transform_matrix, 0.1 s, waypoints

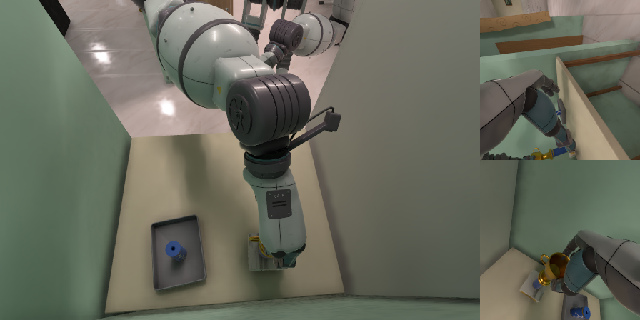R 954 159 251, -2 0 -100, 94 34 -2, 34, tips 23 26 153, 21 106 156, 9 55 79. L 533 33 85, 84 25 -48, -28 96 1, 119, tips 22 12 152, 30 -128 154, 6 -128 154. Base. Camera 1065 111 723, -46 -10 -88, -24 97 2
right matrix: -0.338 0.941 -0.016 0.954 0.941 0.338 -0.001 0.159 0.004 -0.015 -1.000 0.251; gripper: 0.034; thumb: 0.023 0.026 0.153; index: 0.021 0.106 0.156; middle: 0.009 0.055 0.079
left matrix: -0.466 -0.284 0.838 0.533 -0.131 0.959 0.252 0.033 -0.875 0.007 -0.484 0.085; gripper: 0.119; thumb: 0.022 0.012 0.152; index: 0.030 -0.128 0.154; middle: 0.006 -0.128 0.154
base: 0.000 0.000 0.000

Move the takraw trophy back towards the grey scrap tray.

right matrix: -0.372 0.928 0.001 0.990 0.928 0.372 0.001 0.174 0.000 0.002 -1.000 0.236; gripper: 0.020; thumb: 0.024 0.050 0.147; index: 0.024 0.081 0.153; middle: 0.009 0.055 0.078
left matrix: -0.465 -0.285 0.838 0.532 -0.131 0.959 0.253 0.032 -0.875 0.008 -0.483 0.085; thumb: 0.022 0.012 0.153; index: 0.029 -0.129 0.154; middle: 0.005 -0.129 0.154
